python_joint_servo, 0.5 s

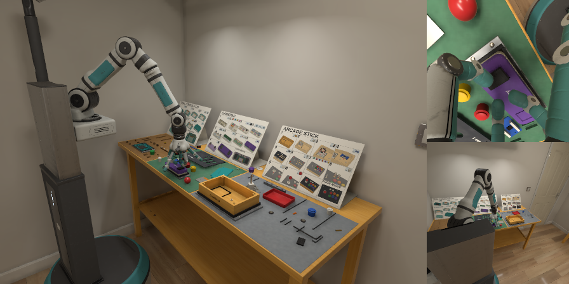R joints 50 40 111 0 29 -132, 372 -370 914, -1 0 -100, 13 99 0, 29, tips 0 -23 133, 110 -36 132, 13 18 132, -13 18 132, -113 -37 129. Torso joints 793. Base. Camera -423 -1377 1465, 69 66 -31, 69 -72 1
arm.servo_j([0.869, 0.705, 1.942, -0.007, 0.500, -2.302])
arm.gripper.move(0.029)
arm.move_thumb(0.000, -0.023, 0.133)
arm.move_index(0.110, -0.036, 0.132)
arm.move_middle(0.013, 0.018, 0.132)
arm.move_ring(-0.013, 0.018, 0.132)
arm.move_little(-0.113, -0.037, 0.129)
torso.move(0.793)
base.move(0.000, 0.000, 0.000)

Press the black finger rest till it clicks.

arm.servo_j([0.871, 0.699, 1.944, 0.000, 0.499, -2.310])
arm.gripper.move(0.025)
arm.move_thumb(0.000, -0.019, 0.133)
arm.move_index(0.113, -0.037, 0.129)
arm.move_middle(0.011, 0.015, 0.132)
arm.move_ring(-0.011, 0.015, 0.132)
